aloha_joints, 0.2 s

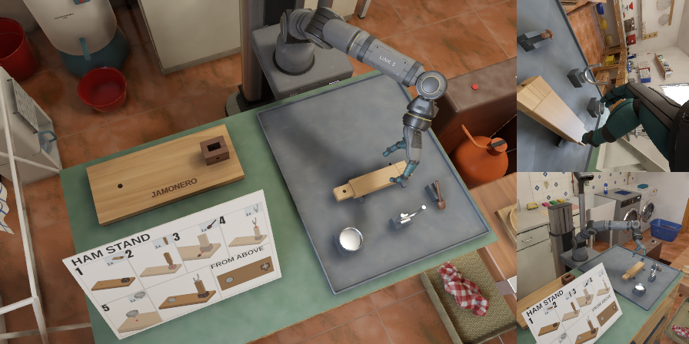R joints 15 39 55 60 -80 79 35, 620 16 128, -1 -50 -86, 98 -18 9, 62, tips 13 2 105, 18 76 106, 3 76 105. Torso joints 383. Base. Camera 895 -456 1087, -36 14 -92, 34 94 1
[0.262, 0.683, 0.954, 1.041, -1.388, 1.371, 0.607, 0.76, 0.013, 0.002, 0.105, 0.018, 0.076, 0.106, 0.003, 0.076, 0.105, 0.383, 0.000, 0.000, 0.000]

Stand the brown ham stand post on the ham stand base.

[0.151, 0.734, 0.932, 1.057, -1.462, 1.395, 0.513, 0.77, 0.013, 0.003, 0.104, 0.018, 0.077, 0.106, 0.003, 0.077, 0.105, 0.383, 0.000, 0.000, 0.000]
